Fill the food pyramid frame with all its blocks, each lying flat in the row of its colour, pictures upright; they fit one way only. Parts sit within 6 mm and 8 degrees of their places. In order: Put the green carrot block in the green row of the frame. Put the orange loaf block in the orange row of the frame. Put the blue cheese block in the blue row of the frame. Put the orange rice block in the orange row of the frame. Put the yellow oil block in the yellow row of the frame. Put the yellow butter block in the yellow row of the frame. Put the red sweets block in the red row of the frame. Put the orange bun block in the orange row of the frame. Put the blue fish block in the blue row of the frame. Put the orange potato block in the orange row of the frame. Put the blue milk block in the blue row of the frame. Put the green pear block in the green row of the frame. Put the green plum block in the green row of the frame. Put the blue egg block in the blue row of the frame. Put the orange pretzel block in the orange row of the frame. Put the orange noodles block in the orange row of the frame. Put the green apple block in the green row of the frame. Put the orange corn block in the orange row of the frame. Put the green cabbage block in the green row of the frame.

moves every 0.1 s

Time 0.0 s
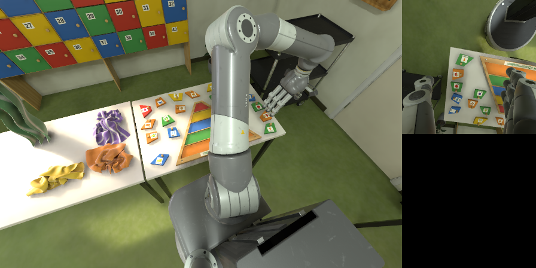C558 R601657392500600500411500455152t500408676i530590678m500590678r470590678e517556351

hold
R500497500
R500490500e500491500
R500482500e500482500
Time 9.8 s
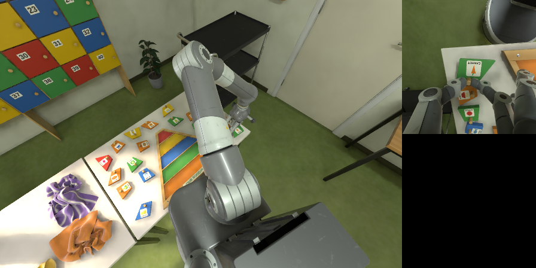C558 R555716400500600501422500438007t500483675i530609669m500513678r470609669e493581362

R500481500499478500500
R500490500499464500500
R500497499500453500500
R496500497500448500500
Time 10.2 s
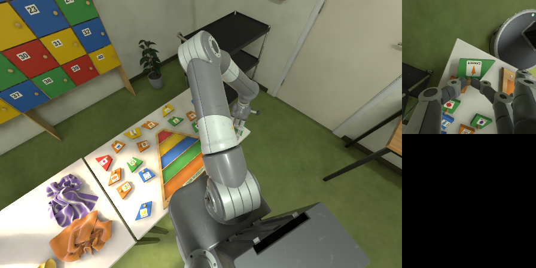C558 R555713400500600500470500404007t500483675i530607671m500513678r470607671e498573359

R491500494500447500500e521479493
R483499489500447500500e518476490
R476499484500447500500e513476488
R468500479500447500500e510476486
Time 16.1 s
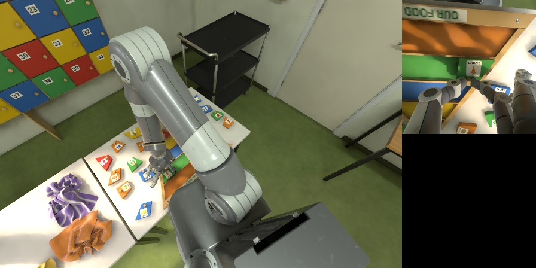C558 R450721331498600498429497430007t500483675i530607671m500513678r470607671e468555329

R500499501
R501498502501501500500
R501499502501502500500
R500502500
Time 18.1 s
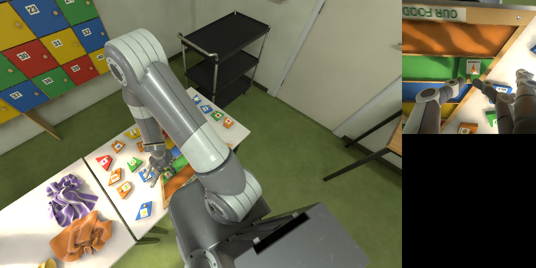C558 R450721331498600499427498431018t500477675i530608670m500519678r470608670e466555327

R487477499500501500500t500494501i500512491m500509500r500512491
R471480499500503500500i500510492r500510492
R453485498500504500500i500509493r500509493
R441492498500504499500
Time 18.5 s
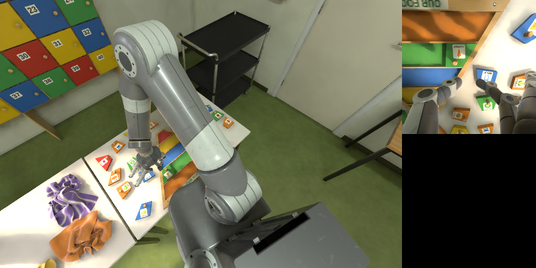C558 R437713331498600500425498434030t500472676i530620661m500526678r470620661e471551328

R436498497500505499500i500504496r500504496
R435501497500505499500i500502498r500502498
R434500497500505500500
R434500497500505500500
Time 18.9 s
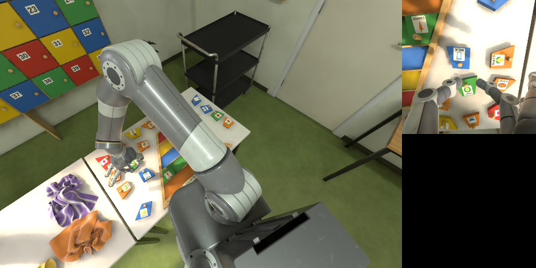C558 R405713329500600499419499441030t500472676i530624657m500526678r470624657e461560328

R436500497501505500500
R439501497501504500500
R447503498501504501500
R465509499500503501500
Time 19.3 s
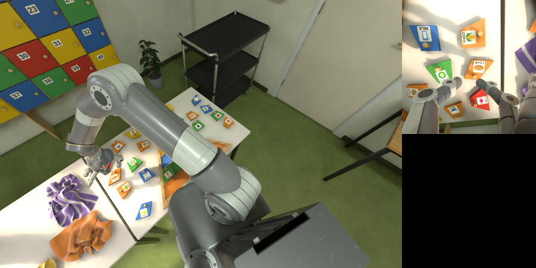C558 R380714328501600500416501446030t500472676i530624657m500526678r470624657e450572325

R482514500
R493514500
R499511500501500501500
R501506501
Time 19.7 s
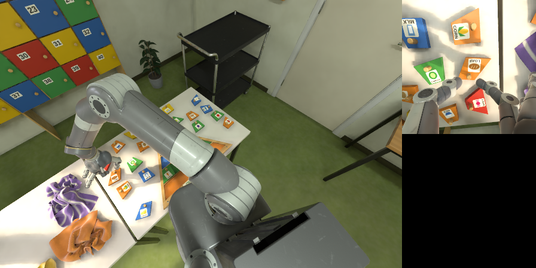C558 R377719328501600500415501447030t500472676i530624657m500526678r470624657e445579324

hold
hold
hold
R500505500t500505500m500496500
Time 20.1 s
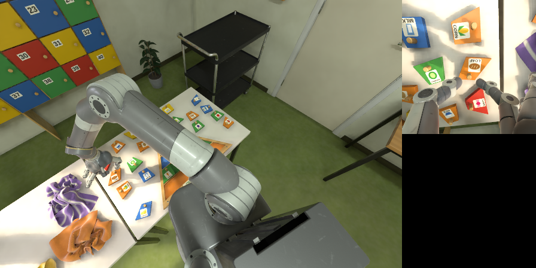C558 R377720328500600500415500447030t500473676i530624657m500526678r470624657e445579324

R499510500t500506500m500495500
R499513500t500506500m500495500
R500514500t500506500m500495500
R501511499t500506500m500495500
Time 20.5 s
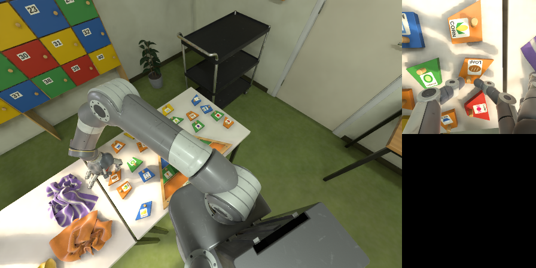C558 R377725328501600500415501447017t500480676i530624657m500520678r470624657e443583324

R500506499t500506500m500495500
R499502500t500506500m500495500
Rt500506500m500495500
Rt500504498m500493497
Rt500512494i500494505m500481491r500494505
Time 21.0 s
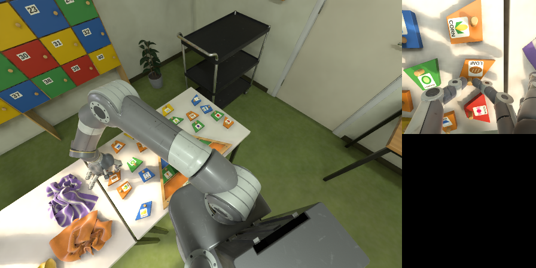C558 R377726328500600500415501447009t500484677i530624657m500517679r470624657e443584324

Rt500519490i500493506m500470484r500493506
Rt500521489i500492506m500468483r500492506
R501498500i500492506r500492506
R501493500t500520490i500492506r500492506
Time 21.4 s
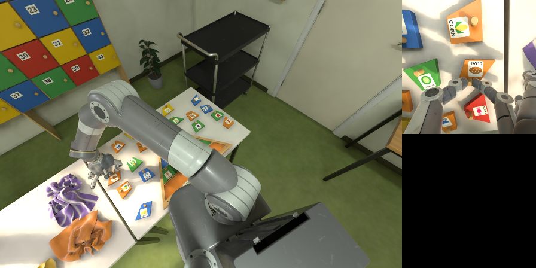C558 R377726328500600500415501447007t500486675i530615664m500515677r470615664e443584324

R501486500i500492505r500492505
R505478499i500492505r500492505
R511473497500499500500i500492505r500492505
R526475494500498500500i500492505r500492505
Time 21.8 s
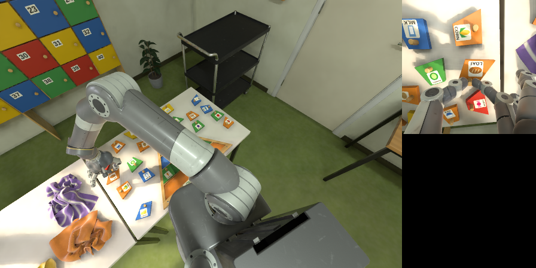C558 R379718327500600501416500446006t500486675i530606670m500515677r470606670e447576324

R542482491499497500500i500492505r500492505
R553490488499496500500i500493504r500493504
R557497487499496500500
R558500486499495499500
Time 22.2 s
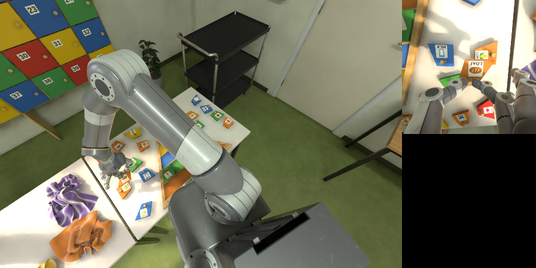C558 R397713323499600500418499442006t500486675i530598675m500515677r470598675e456561323

R558500487500495499500
R559500487500496500500
R559500486499496500500
R558500487499495499500
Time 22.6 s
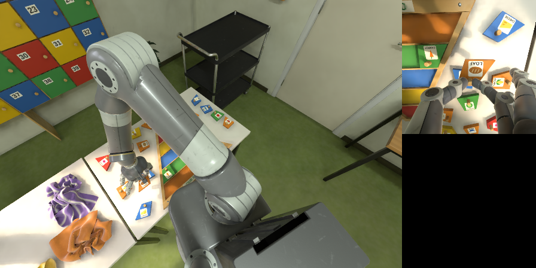C558 R427713317498600500423498436006t500486675i530597676m500515677r470597676e463551319

R557500487499495499500
R554501487500496499500
R548504489500497499500
R532510492500498499500
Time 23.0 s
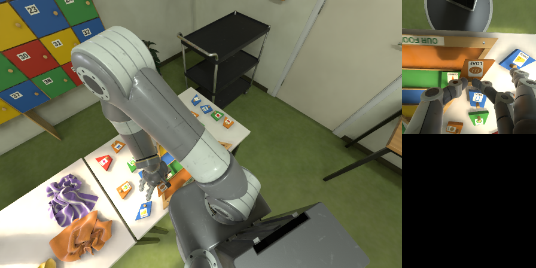C558 R450713311498600499427498431006t500486675i530597676m500515677r470597676e462546309

R516516496
R506516499
R501512500500499500500
R501506501
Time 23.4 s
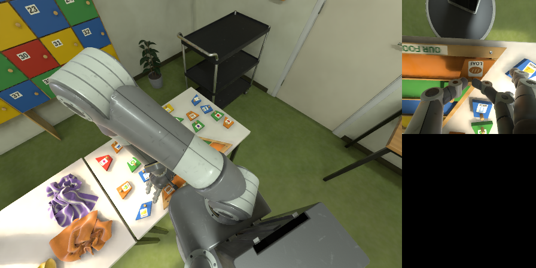C558 R454720310499600499428498430006t500486675i530597676m500515677r470597676e454552304

R501502500500500500500
hold
hold
hold
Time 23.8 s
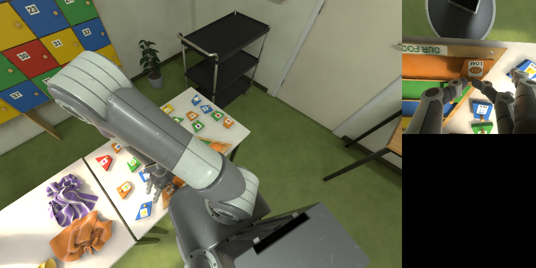C558 R455720310499600499428498430006t500486675i530597676m500515677r470597676e453553303

R501500501500501500500
R502500501500503500500
R502501501
R501502500500501500500
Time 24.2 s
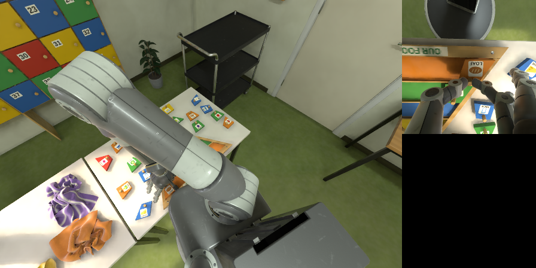C558 R455721310499600499426498432006t500486675i530597676m500515677r470597676e453553303

R501503500
R500504500
R500505500
R500505500
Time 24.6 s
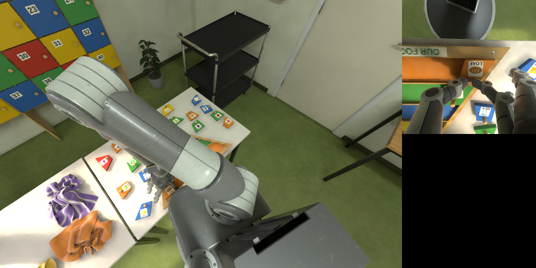C558 R455723310499600499426498433006t500486675i530597676m500515677r470597676e451555303

R500505500
R499505499
R499503499
hold
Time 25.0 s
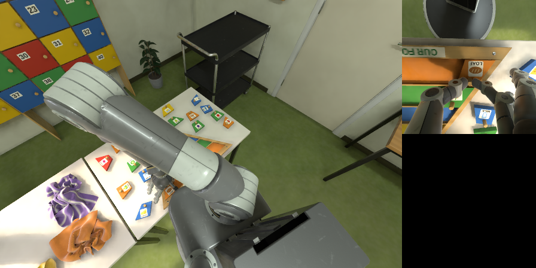C558 R455724310499600499426498433006t500486675i530597676m500515677r470597676e449557302

hold
R500500500t500517492m500472486
R500501500t500507497m500488495
Rt500499500m500501500
Rt500498500m500502500
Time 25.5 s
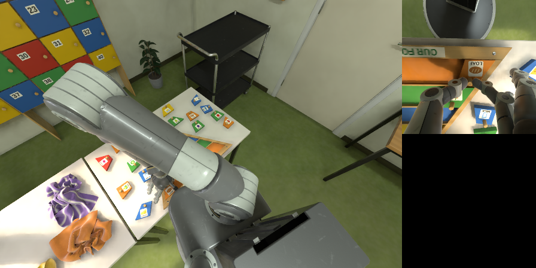C558 R455724310499600499426498433009t500485675i530597676m500517678r470597676e448557302

R500495500t500497500m500502500
R500488500500501501500t500496500m500503500
R497480497500502501500t500488500i500511494m500509500r500511494
R492477492500504500500t500490500i500517490m500507500r500517490
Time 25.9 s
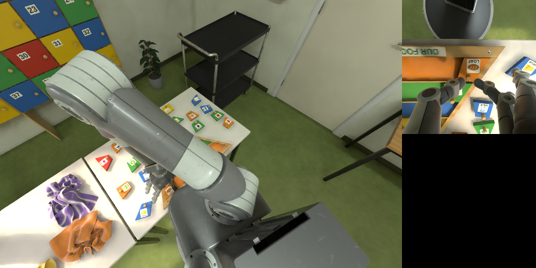C558 R454718309498600499425498434022t500478675i530602673m500523678r470602673e453552302

R482479482501508499500i500516490r500516490
R471485472501513499500i500514490r500514490
R463493464500516499500i500512490r500512490
R460498461500518499500i500510492r500510492
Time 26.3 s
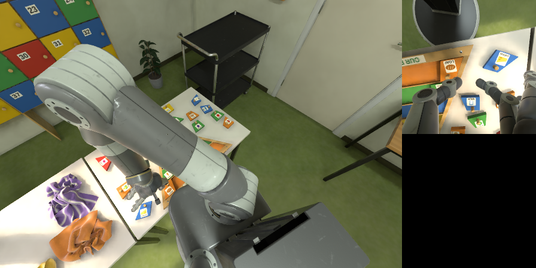C558 R441713296499600500413499452030t500473675i530620661m500526678r470620661e457546296

R462501463500517499500
R467504467499515499500
R478509478499510500500
R489514490500505501500
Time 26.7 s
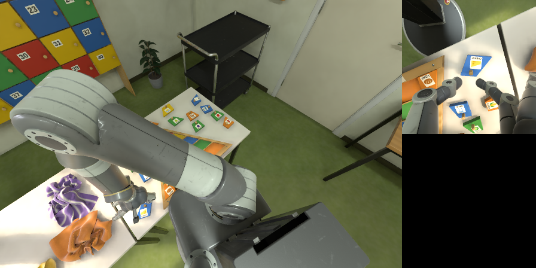C558 R428716284501600500405501470030t500473675i530625657m500526678r470625657e451549288

R496514496
R499511499
R500506501
hold
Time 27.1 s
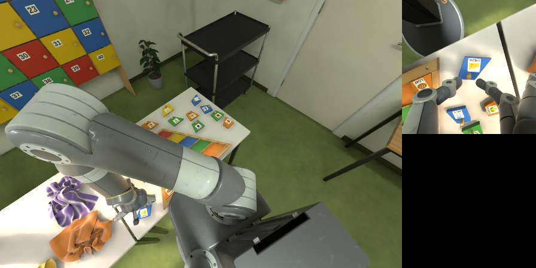C558 R428720284500600500405500470030t500473675i530624657m500526678r470624657e447554285

R501499500500500500500
hold
R500501500t500503500m500496500
R500505500t500504500m500495500
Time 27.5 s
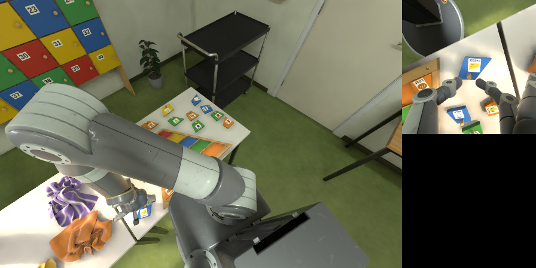C558 R428720284500600500405500470027t500474675i530624657m500524678r470624657e447554285

R500509500
R500513500t500504500m500495500
R500514500t500504500m500495500
R500511500m500495500
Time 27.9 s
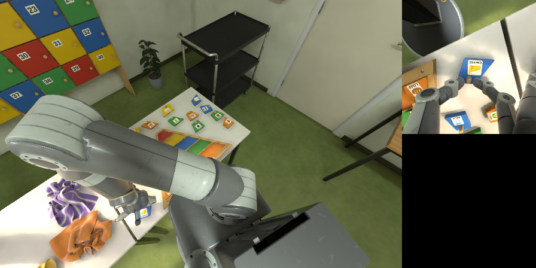C558 R428725284500600500405500470017t500478675i530624657m500518678r470624657e443558284

R500506500t500504501m500495500
Rt500504501m500495500
Rt500504500m500495500
Rt500501499m500499499
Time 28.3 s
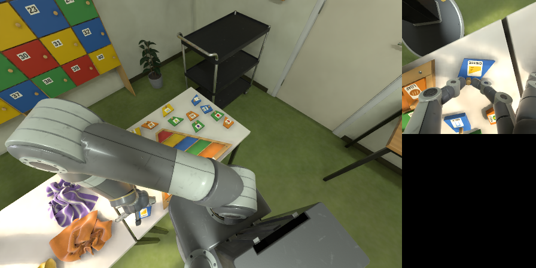C558 R428726284500600500405500470010t500481676i530624657m500515679r470624657e442559284

Rt500508496i500498501m500487494r500498501
Rt500516493i500495505m500476488r500495505
Rt500521490i500493506m500469483r500493506
R500499500t500520491i500492506r500492506
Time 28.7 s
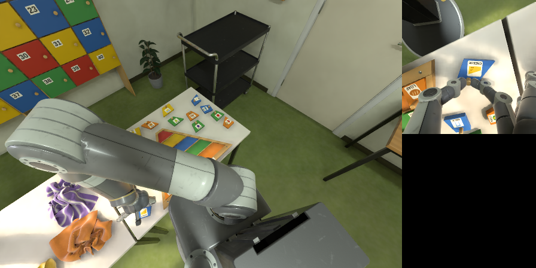C558 R428726284500600500405500470007t500483675i530619662m500513677r470619662e442559284

R500493500i500492506r500492506
R501486501i500492506r500492506
R502478505500499500500i500492505m500470484r500492505
R503473512500498500500i500492505r500492505
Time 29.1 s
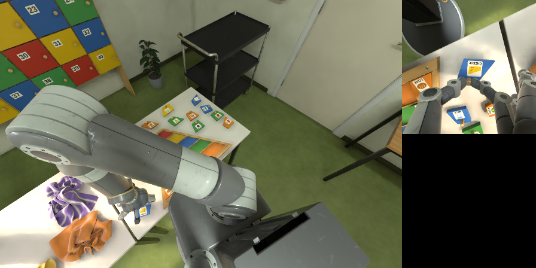C558 R428719285500600501405500469007t500483675i530608669m500513677r470608669e447554286

R507476527499495500500i500492505r500492505
R512483544499492500500i500492505r500492505
R514491555499490500500
R515497557500489500500
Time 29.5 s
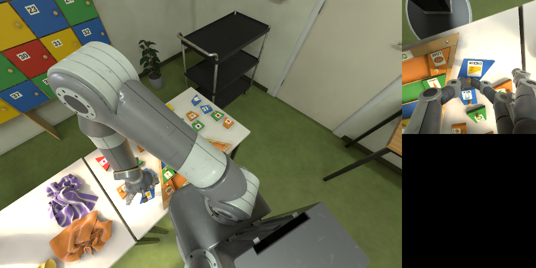C558 R433713305499600500410499457007t500483675i530600675m500513677r470600675e457548302

R516499559500489500500
R516500561500489500500e525503544
R516500562500489501500e526504540
R516500559500489500500e530506540
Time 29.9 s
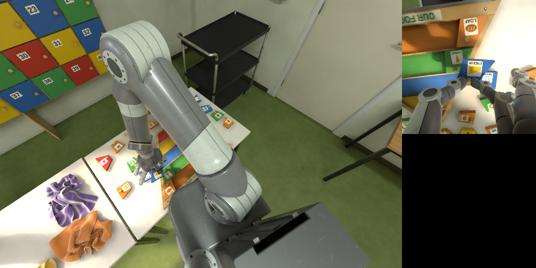C558 R440713331499600499418499442007t500483675i530599675m500513677r470599675e469549322

R514501555500489500500e531508539
R513503551500490500500e529510535
R509508538500493501500e517512526
R505514520
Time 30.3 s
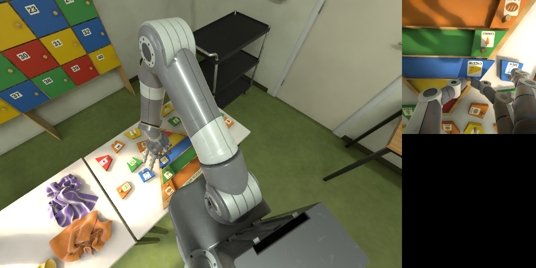C558 R445715350498600498427498432007t500483675i530599675m500513677r470599675e480554337

R502516508501499500500
R500513502
R500508500
hold
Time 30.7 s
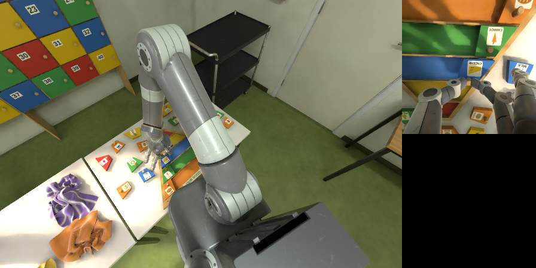C558 R445720352499600499427498432007t500483675i530599675m500513677r470599675e478558340

hold
hold
hold
R500500500500499500500
